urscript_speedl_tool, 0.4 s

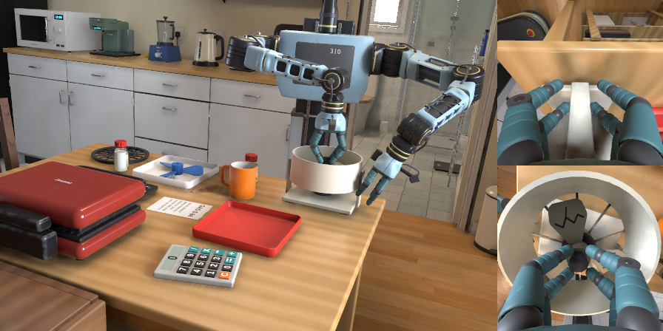R 245 364 1257, 0 100 0, -99 0 11, 15, tips 19 -16 131, 19 15 131, -19 16 131, -19 -17 131. L 362 447 1210, -40 90 17, -39 0 -92, 45, tips 19 31 131, 19 -30 131, -19 -21 131, -19 21 131. Base. Camera 498, 2 30 95, 100 -6 0

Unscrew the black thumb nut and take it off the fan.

speedl(in_tool([-0.001, 0.001, 0.001, -0.01, 0.02, -0.19]), a=5) # right
rq_move(248) # right
set_thumb([0.000, 0.012, 0.000]) # right
set_index([0.000, -0.011, 0.000]) # right
set_middle([0.000, -0.013, 0.000]) # right
set_ring([0.000, -0.009, 0.001]) # right
speedl(in_tool([0.000, 0.000, 0.000, 0.00, 0.00, 0.00]), a=5) # left
rq_move(152) # left
set_thumb([0.000, 0.000, 0.000]) # left
set_index([0.000, 0.000, 0.000]) # left
set_middle([0.000, 0.000, 0.000]) # left
set_ring([0.000, 0.000, 0.000]) # left
set_base([0.000, 0.000, 0.000])
